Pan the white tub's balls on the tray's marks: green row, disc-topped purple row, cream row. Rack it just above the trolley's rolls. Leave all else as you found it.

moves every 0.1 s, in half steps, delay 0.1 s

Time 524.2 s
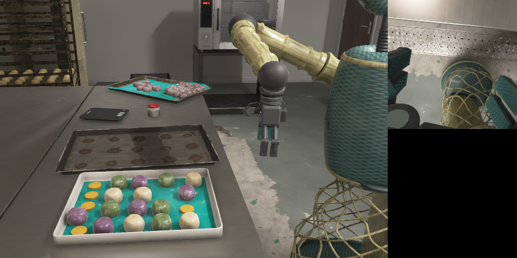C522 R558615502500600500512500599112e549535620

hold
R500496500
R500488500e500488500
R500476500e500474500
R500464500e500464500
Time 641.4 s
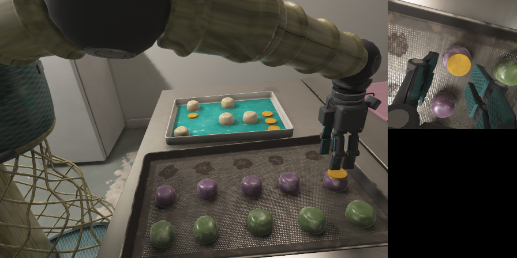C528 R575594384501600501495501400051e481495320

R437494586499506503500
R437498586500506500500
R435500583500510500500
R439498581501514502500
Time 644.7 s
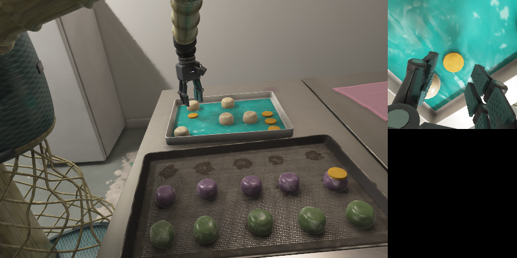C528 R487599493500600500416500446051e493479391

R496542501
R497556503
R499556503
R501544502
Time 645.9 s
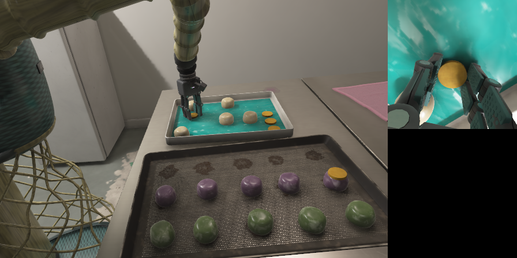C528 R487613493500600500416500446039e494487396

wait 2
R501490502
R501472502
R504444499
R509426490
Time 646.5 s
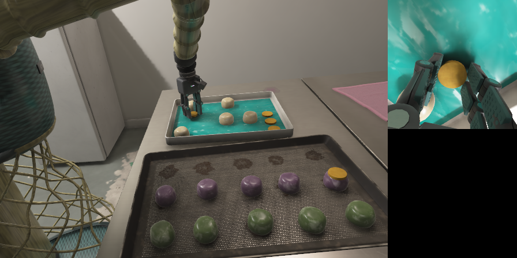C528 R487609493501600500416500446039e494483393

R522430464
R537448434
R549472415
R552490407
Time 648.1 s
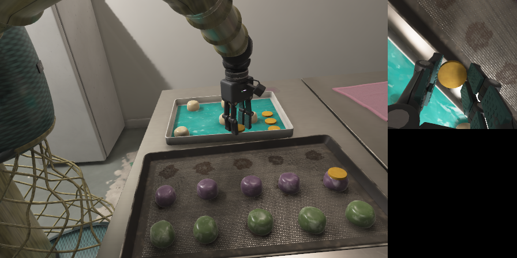C528 R527594420500600500416500446039e480480324

R554504406
R554504406
R554506406
R554508406
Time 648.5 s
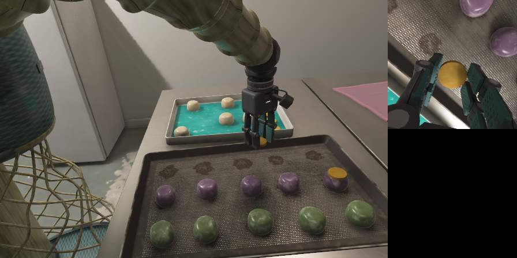C528 R539594399500600500416500446039e474483312

R551514410
R548520418
R532536445
R515548477
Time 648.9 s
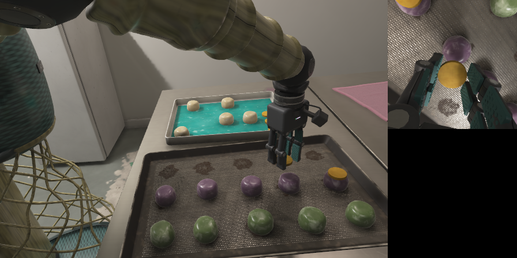C528 R550598380500600500416500446039e471488307

R504542499
R501526504
hold
R499504503
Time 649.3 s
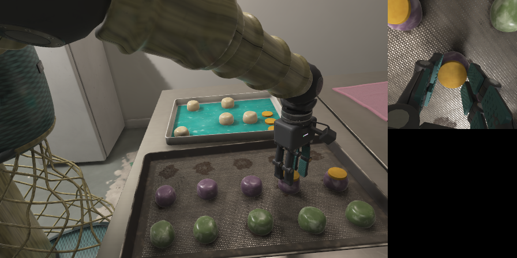C528 R550605379500600500416500446039e472490308

hold
hold
R501504502501500502512
hold
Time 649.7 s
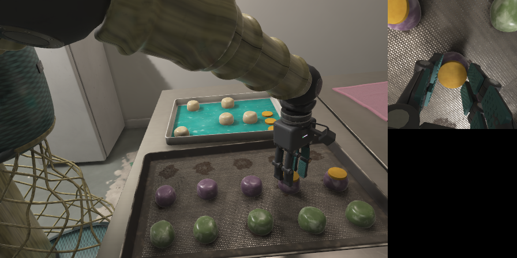C528 R550605379500600500416500446040e472490308

hold
R501500504
R501498504
R501488504
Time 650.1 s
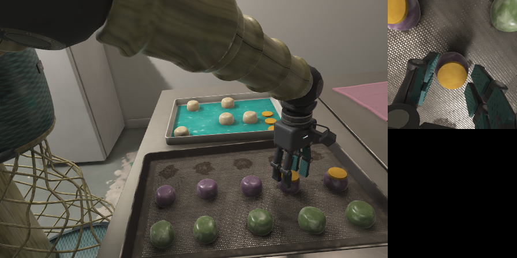C528 R550605379500600500416500446051e472490308

R501476504e492496490
R502456512e493488494
R504442528500502500500e497476503
R509454563500504500500e516478530
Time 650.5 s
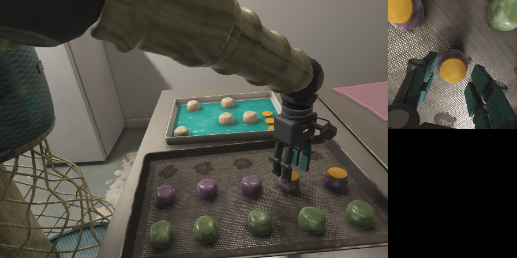C528 R551598381500600501415500447051e471487307

R513480591498506501500
R516494603498508501500
R514496599500510500500
R511498584500520500500
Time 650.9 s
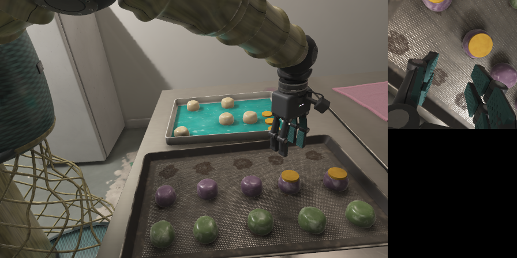C528 R553593399500600500413500451051e480484322

R509498567500530500500
R510500560500534500500
R509500558500536500500
R508502561500536500500
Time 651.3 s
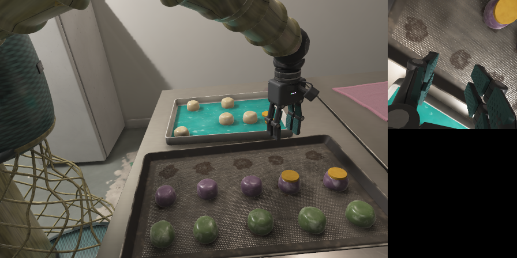C528 R555592414499600500404499471051e485483333

R508502561499534498500
R508504565499532498500
R510504571502526499500
R513506585502516499500
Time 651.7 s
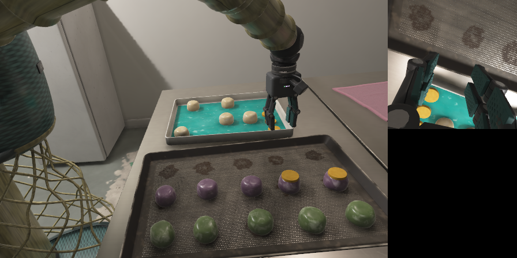C528 R556593427500600500400500496051e489482345

R514508598500508500500
R514514598500504500500
R511516584500504500500
R507520551
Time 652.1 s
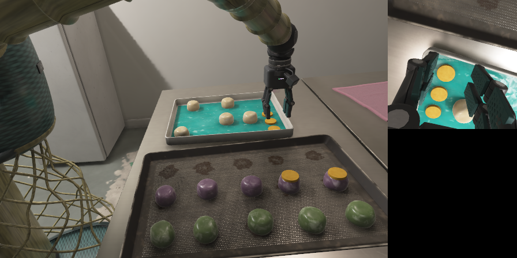C528 R559595447499600500400499503051e493485363

R504522522
R502518506
hold
hold
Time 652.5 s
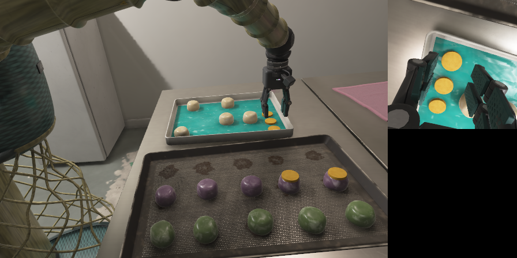C528 R559598451499600500400499503051e494488366

hold
R503510501
R503524501
R501544502
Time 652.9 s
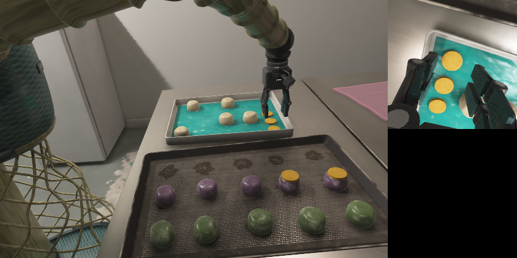C528 R559599451500600500400500503051e495489366

R501556502
R501554502
R501544502
R501530502
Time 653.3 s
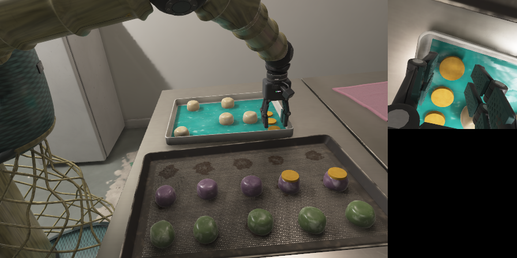C528 R559610451499600500400499503051e496495368

R501522502
hold
R501506502
R501502502499500498485
